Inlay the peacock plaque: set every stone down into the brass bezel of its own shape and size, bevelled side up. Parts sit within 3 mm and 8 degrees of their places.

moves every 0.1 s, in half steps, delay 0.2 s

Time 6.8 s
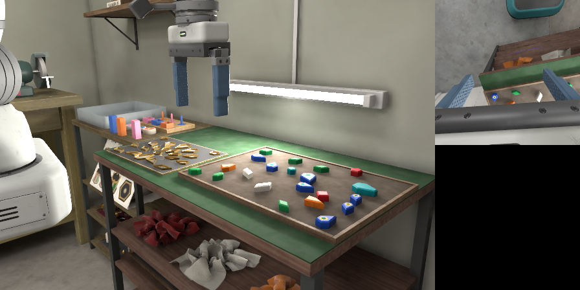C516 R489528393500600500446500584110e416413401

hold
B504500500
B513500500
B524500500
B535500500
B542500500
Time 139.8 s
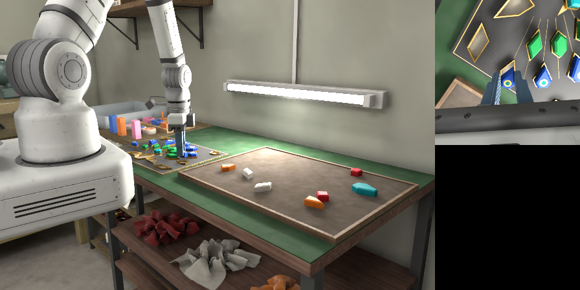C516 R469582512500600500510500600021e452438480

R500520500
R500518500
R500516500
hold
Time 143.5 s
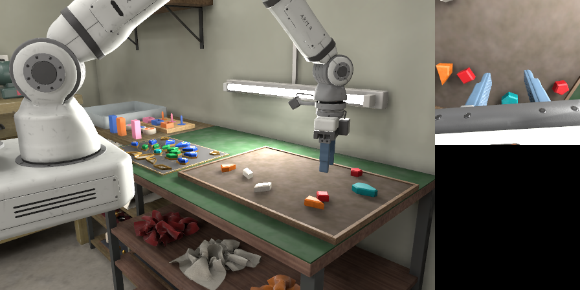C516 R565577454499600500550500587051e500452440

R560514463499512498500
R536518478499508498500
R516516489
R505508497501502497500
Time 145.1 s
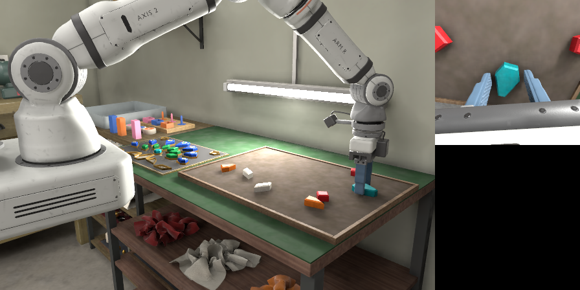C516 R581587445500600500558500582051e511469434

hold
hold
hold
R500492500
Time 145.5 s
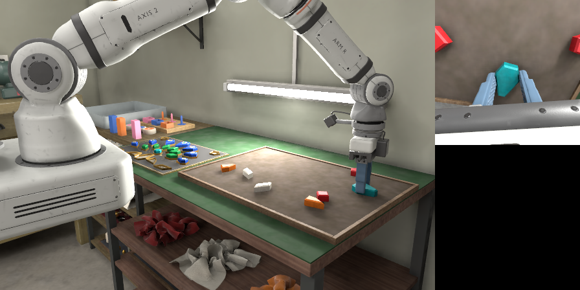C516 R582587445500600500558500582036e511469434

R500480500
R489466505500496500500
R468458517500490500500
R441460534500480500500
R418468547500472500500
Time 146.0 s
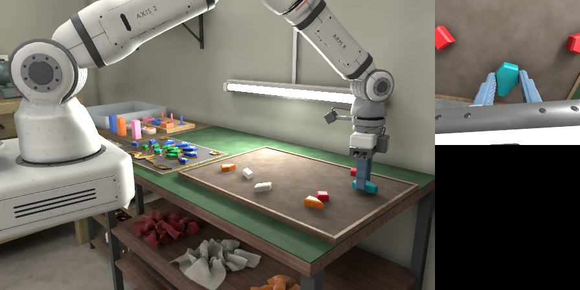C516 R581583445500600500557500582036e510466434

R404482555500468500500
R399492558500468500500
R399498561499468503500
R399500561499468503500
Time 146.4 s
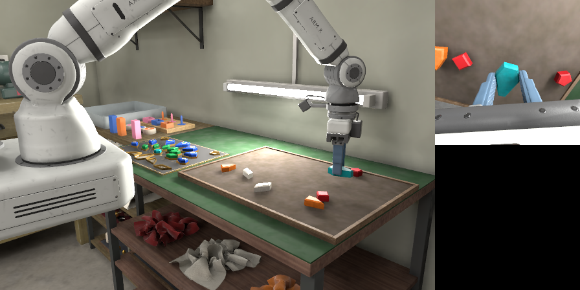C516 R567577454500600500542500591036e501454439

R397500559500468500500
R397500559500466500500
R397498559501466502500
R399500561501468502500
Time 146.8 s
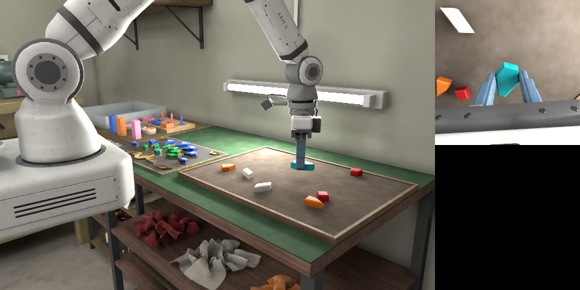C516 R546577466500600500521500598036e492445446

R397500559501468502500
R397500559500468500500
R397498559500468500500
R397500559500468500500
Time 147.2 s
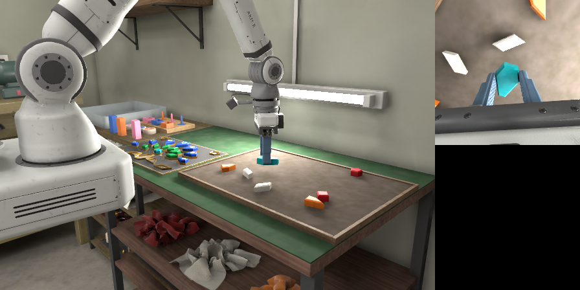C516 R526577477500600500498500600036e483440454

R399500561501466502500
R397500559501466502500
R397498559501468502500
R397498559500468500500
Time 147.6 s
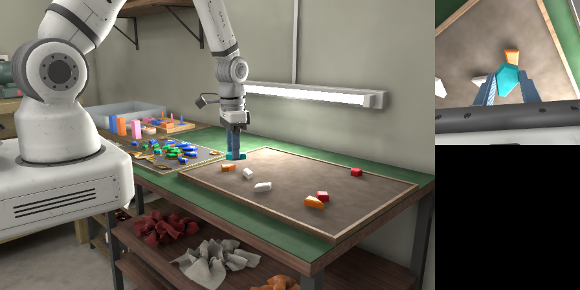C516 R505577489500600500476500597036e472436462

R399500561500468500500
R397500559501468502500
R397500559501468502500
R397498559501466502500
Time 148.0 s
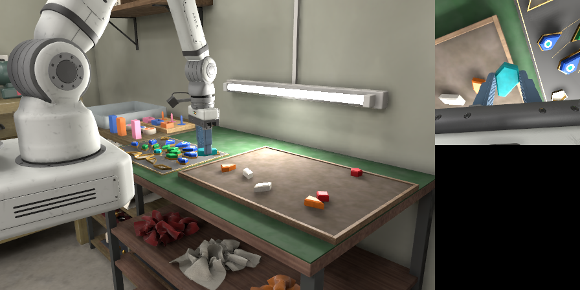C516 R485577501501600500454501589036e460434471

R397500559500466500500
R397500559500468500500
R397500559499468503500
R397502559499468503500
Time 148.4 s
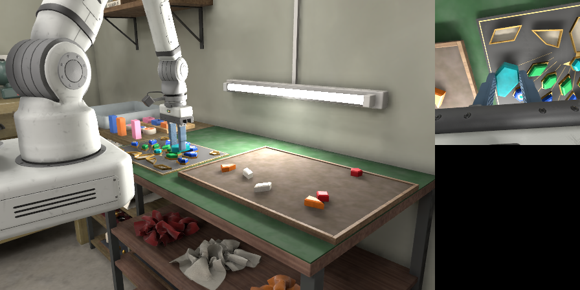C516 R465577513500600500435500576036e448434478

R405506556501468502500
R417512548500468500500
R440516537500472500500
R464522522501476502500
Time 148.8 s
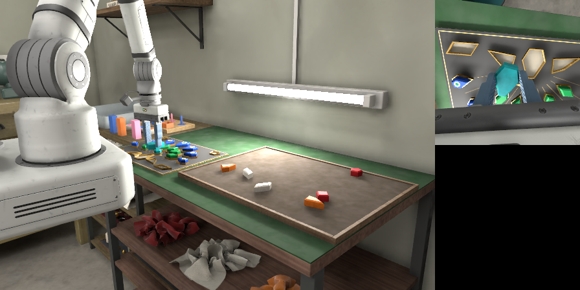C516 R445578524500600499420501560036e435436485

R482520510501486502500
hold
hold
hold
